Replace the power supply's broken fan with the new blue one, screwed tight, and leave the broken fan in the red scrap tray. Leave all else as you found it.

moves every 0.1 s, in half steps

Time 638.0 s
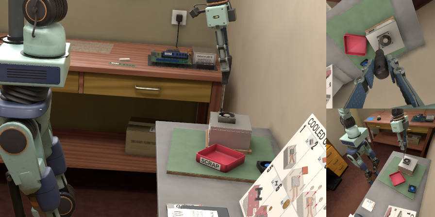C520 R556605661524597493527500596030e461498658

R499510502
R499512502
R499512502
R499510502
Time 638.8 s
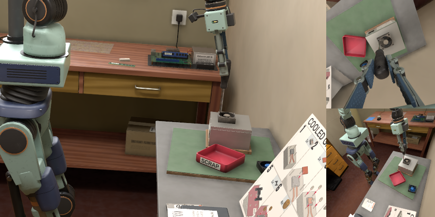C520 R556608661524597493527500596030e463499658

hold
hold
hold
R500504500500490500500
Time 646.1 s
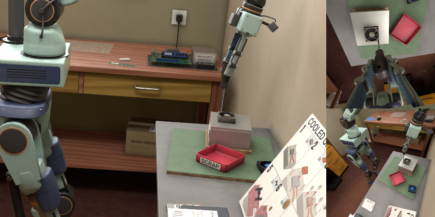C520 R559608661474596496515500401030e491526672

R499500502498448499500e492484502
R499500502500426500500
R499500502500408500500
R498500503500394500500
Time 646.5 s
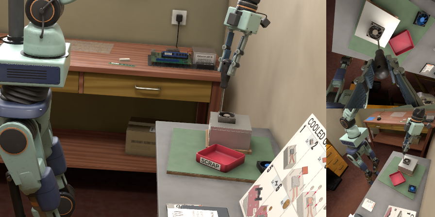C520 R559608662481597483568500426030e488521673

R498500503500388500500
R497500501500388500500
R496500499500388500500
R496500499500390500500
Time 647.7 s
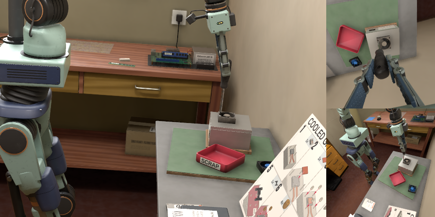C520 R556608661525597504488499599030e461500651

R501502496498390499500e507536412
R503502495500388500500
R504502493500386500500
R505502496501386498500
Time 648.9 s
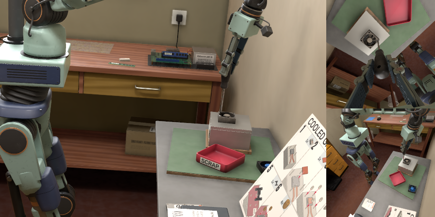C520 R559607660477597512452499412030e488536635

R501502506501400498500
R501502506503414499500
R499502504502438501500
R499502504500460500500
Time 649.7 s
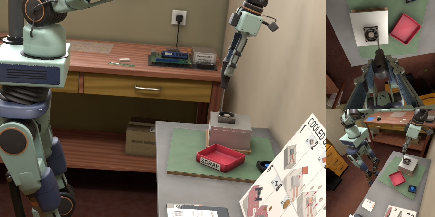C520 R560607661474597497511500401030e493539642

R499500502
R499498502500502500500
R500494500500510500500
R501490498502520501500
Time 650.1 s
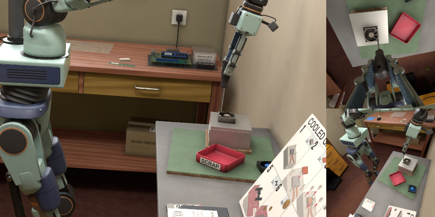C520 R559607661474597498507499400030e492539642

R501490496502542501500
R499494494500566500500
R499496494498588499500
R496498495498602499500e468478453
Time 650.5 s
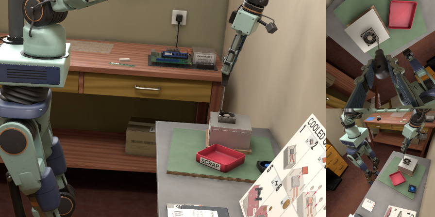C520 R559606660477597511454499411030e490537638

R495496497500608500500
R495498497500610500500
R497498498500610500500
R496498499500610500500
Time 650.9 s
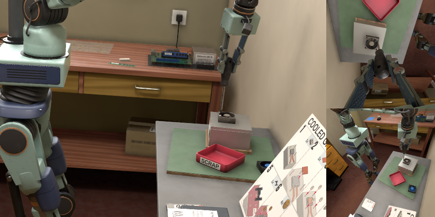C520 R558606660492597524404499474030e480528628

R494498498502610501500e439438484
R493498500502610501500
R496498502500608500500
R496498502499608502500
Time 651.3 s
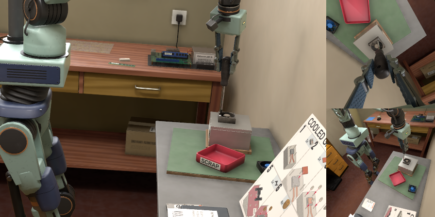C520 R557606660513597522415499553029e467514629

R497498505499610502500
R497498505500610500500e474446569
R498498506500610500500
R498500506500608500500
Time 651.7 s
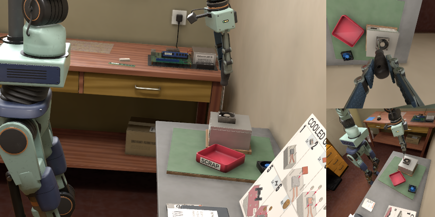C520 R556606661525597506480499598029e461501644

R501500506499610502500
R501498506499612502500
R504498505500610500500
R504500505500612500500e531514556
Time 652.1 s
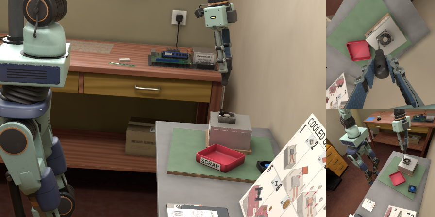C520 R557606662520597486559499581029e463499661

R504502505500610500500
R506502502498612499500
R506500502498612499500
R504500501500610500500
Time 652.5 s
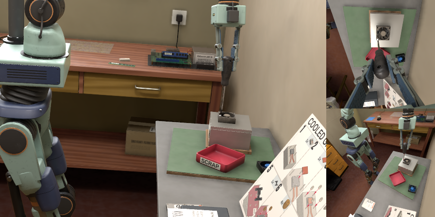C520 R558606662505597475598500521029e473505671

R503500499500610500500e553548518
R504502498498612499500
R507502497498610499500
R505502496500608500500
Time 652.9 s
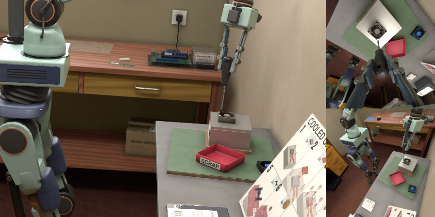C520 R559606662483597480575500434029e484517674

R503500495500604500500
R502502494498598499500
R501504496498578499500
R499506497500554500500
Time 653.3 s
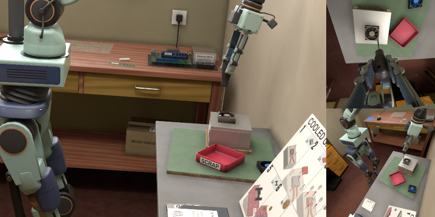C520 R559606661474596494520499402029e491525672

R500506500500530500500
R501506498500512500500
R500506500
R500504500
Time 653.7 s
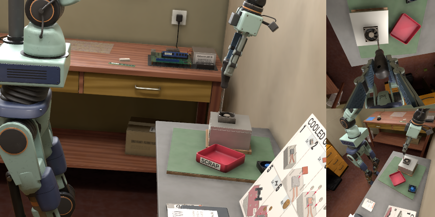C520 R559608661474596497511500401029e491526671

R500502500498500499500
hold
hold
hold
R501500498500488500500
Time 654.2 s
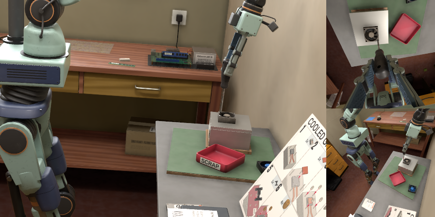C520 R559608661474596497511500401029e491526671

R500500500500474500500
R501500503498450499500
R499500504498426499500e482472510
R498500503500406500500
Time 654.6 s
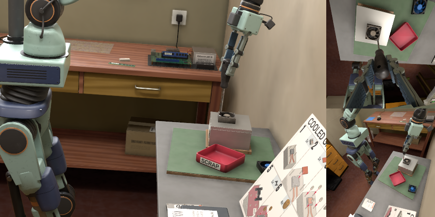C520 R559608662476596490538499407029e489523673

R497500501501394498500
R497500501500388500500
R499500502500388500500
R498500499500388500500
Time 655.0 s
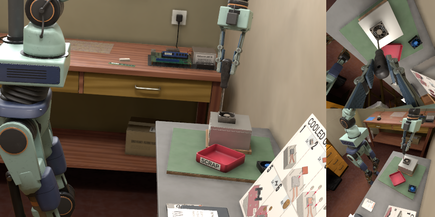C520 R558608663493597475596500473030e480512674

R497500498500390500500
R497500498500390500500e450458463
R497500498500388500500
R498500496502390501500
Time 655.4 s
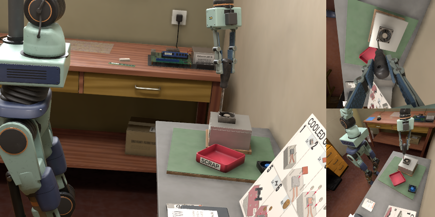C520 R557608662514597479585499552030e469502667

R498500496502388501500
R498500496499390502500
R498500496500388500500
R501500496500388500500e490512417
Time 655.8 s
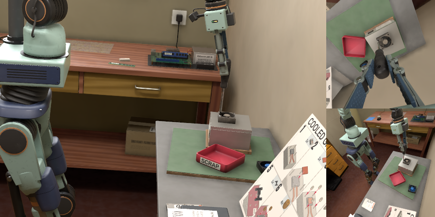C520 R556608661525597497518499598030e462499654

R502500494500388500500
R502502494500388500500
R502502494500386500500
R503502495498386499500
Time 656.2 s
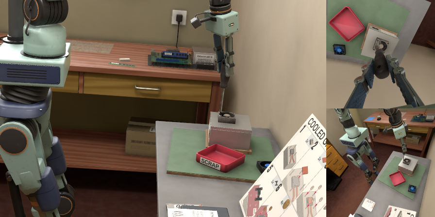C520 R557608660520597515448498585030e463507636

R505502496501386498500
R505502496501390498500e543574452
R506502499501390498500
R504502501502388497500
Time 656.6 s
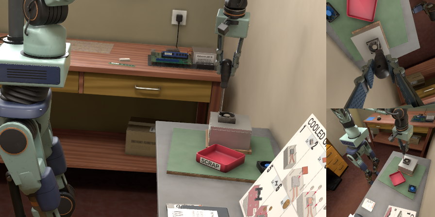C520 R558607659499597525400497508030e473522626

R505502503502386497500
R505502503501386498500
R504502505501386498500
R503502507501390498500
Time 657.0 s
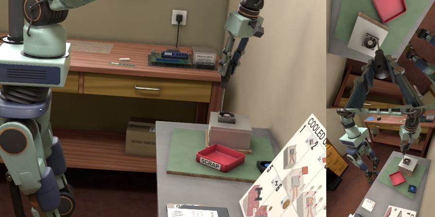C520 R559607660481597517428498430030e486535632

R501502506501390498500e539534540
R501502506500400500500
R501502506502414501500
R501502503502438501500
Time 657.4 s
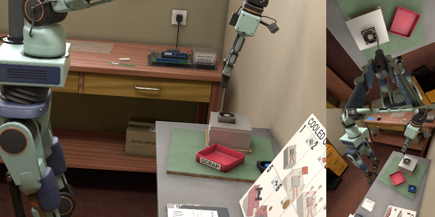C520 R560607661474597500494499400029e492540640

R499502502502462501500
R499502502502482501500
hold
hold
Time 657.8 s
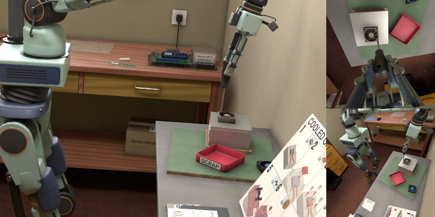C520 R560607661475597496512499401029e492539641

R500500500500500500500
R500498500500502500500
R500494500500510500500
R501492498500522500500
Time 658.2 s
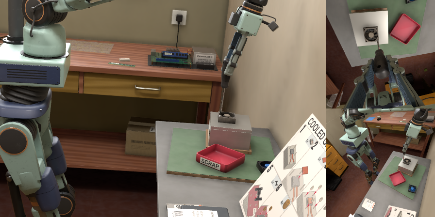C520 R560607661474597497509499400029e492539641

R499490497500546500500
R499492494500570500500
R499496494500590500500
R498498496500602500500e470482454
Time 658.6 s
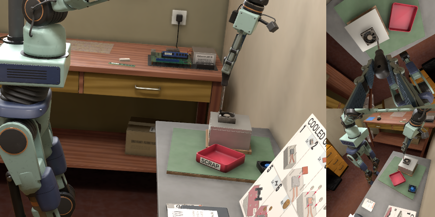C520 R559605660476597509462499408029e490537638

R495498497500608500500
R495498497500608500500
R495498497500610500500
R494498498500610500500
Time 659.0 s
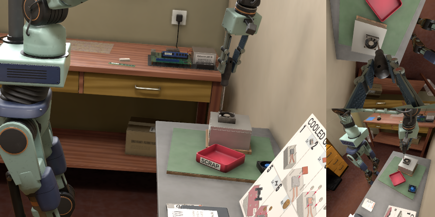C520 R558605660490597523407499464029e480529628

R494498498500610500500e438438486
R494498501500610500500
R496498502502610501500
R495498504502610501500
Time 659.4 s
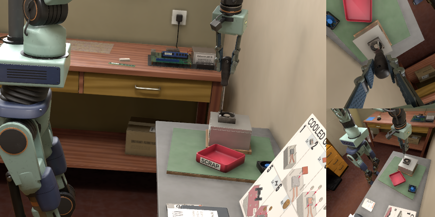C520 R557605660510597524410498544029e467514629

R495498504499610502500
R497498505499610502500
R498498506499610502500e484454576
R501500506500608500500
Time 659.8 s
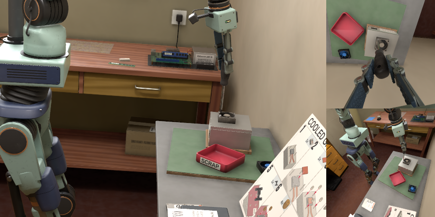C520 R556606661523597508472498596029e461502643

R502500504500608500500
R501500506500610500500
R501498506499610502500
R504498505499610502500e532512557
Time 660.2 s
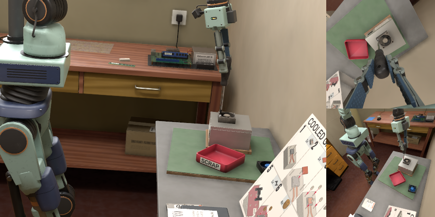C520 R556606662523597491542498591029e463499660

R505500503500610500500
R506502502498610499500
R506502502498612499500
R506502502498612499500
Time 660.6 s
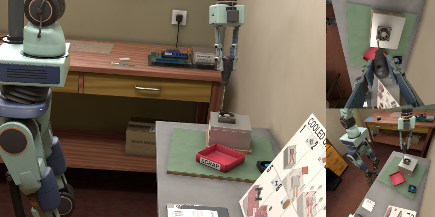C520 R558606662505597476598500521029e473505670

R506500499500608500500e550548518
R504500498500610500500
R503502495498608499500
R504502498498608499500
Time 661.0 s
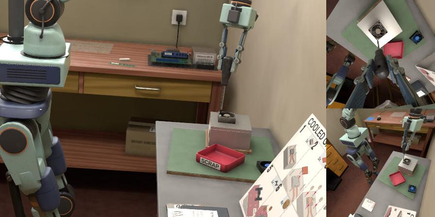C520 R559606662486597479582500443029e484516673

R502500497498606499500
R503502495500598500500
R501504496501576498500
R501506496500556500500
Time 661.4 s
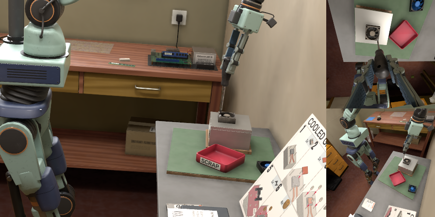C520 R559606661475597493526500403029e490524671

R499506497498530499500
R500508500498512499500
R499504502
R502504501
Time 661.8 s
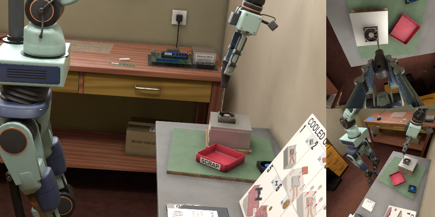C520 R559607661475597496511499401029e491525671

hold
R501502498
hold
hold
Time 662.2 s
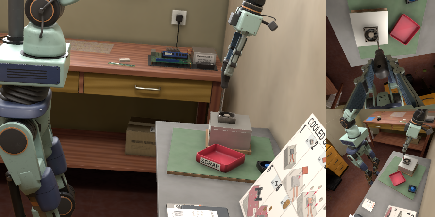C520 R559607661474597496512499401029e491526671

R503502499500488500500
R502502501500472500500
R501502503498448499500e490482505
R499502504498426499500
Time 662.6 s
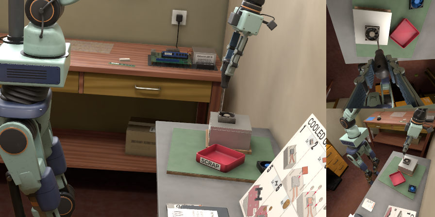C520 R559607661476597491532499405029e490524671

R498502503500406500500
R499502502500394500500
R497502501500388500500
R497502501500388500500
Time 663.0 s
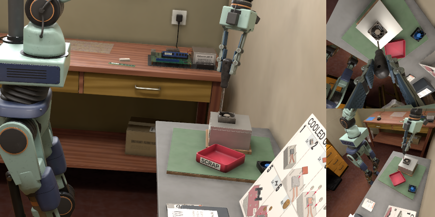C520 R558608662489597477589499454029e483515674

R497500498500390500500e449448476
R497500498502390501500
R498502496502388501500
R498502496500388500500
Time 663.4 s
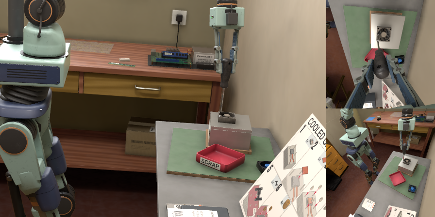C520 R557608662509597477594499534029e472504668

R498502496500388500500
R498502496500388500500
R499502494500390500500
R501502496500390500500e480502428
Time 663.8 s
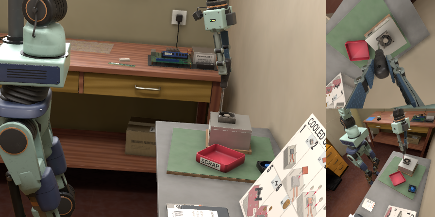C520 R556607662523597492537498593029e463499657

R501502496500388500500
R502502494500388500500
R502502494500388500500
R503502495500388500500e518554414
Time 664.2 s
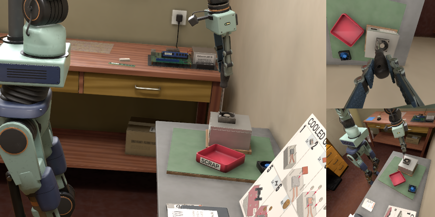C520 R556607661521597513455498589029e463504639

R503502495501388498500
R503502495501388498500
R505502496501386498500
R506502499501390498500
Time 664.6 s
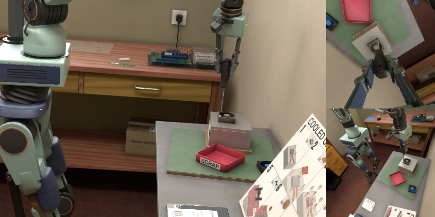C520 R557607660504597525403497525029e471519627

R506502502501390498500
R506502502501388498500
R505502503501390498500e554560523
R502502504501388498500
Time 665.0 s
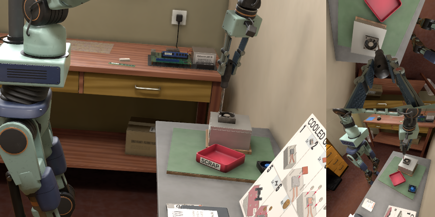C520 R559607660486597522410497456029e484533630

R502502504503386499500
R504502505501388498500
R503502507500398500500
R501502506500412500500
